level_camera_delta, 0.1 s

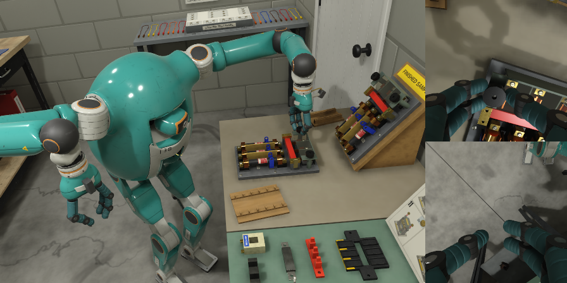R -345 600 564, 0 100 0, 63 0 78, 17, tips 0 -17 145, 12 16 146, -12 16 147. L 228 697 987, 0 100 0, 28 0 -96, 18, tips 0 18 145, 12 -18 146, -12 -17 147. Base. Camera 772, -6 59 81, 99 11 0

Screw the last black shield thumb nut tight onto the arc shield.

R500500500500500500499t500501500i500499500m500499500 L500498501500481500505t500503499i500496499m500497499 B500500500
